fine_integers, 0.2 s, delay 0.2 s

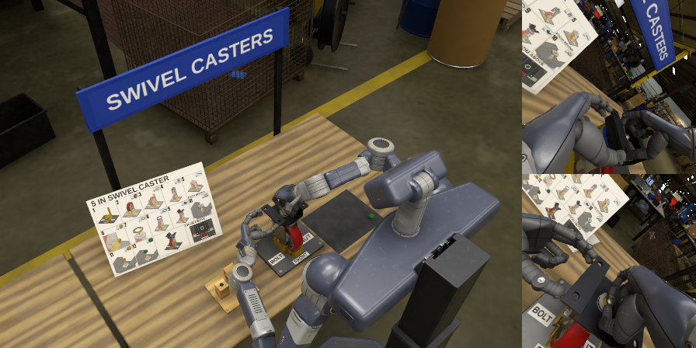R 472 5 183, 1 -1 -100, 99 12 1, 6, tips 17 32 107, 19 61 108, 6 45 63, -10 42 56, -22 41 51. L 470 89 205, 2 -100 0, -100 -2 10, 70, tips 15 -4 124, 24 -89 126, 7 -89 125, -10 -40 66, -21 -39 59. Base. Camera -310 731 1472, 55 -43 -72, -63 -78 -1
47184,527,18321,20755,23463,-9,641,1736,3161,10681,1898,6120,10815,626,4484,6299,-969,4196,5635,-2187,4115,5146,46967,8920,20457,12656,-11254,11527,7008,1533,-403,12429,2376,-8937,12580,657,-8886,12548,-974,-3989,6611,-2110,-3860,5923,0,0,0

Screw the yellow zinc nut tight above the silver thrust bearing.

47158,561,18317,20761,23478,-47,1500,1731,2537,10684,1856,6844,10767,627,4368,6593,-993,4117,5847,-2171,4062,5216,46960,8921,20458,12655,-11253,11529,7004,1551,-402,12426,2377,-8929,12583,650,-8850,12531,-981,-4065,6573,-2083,-3863,5925,-5,-7,1
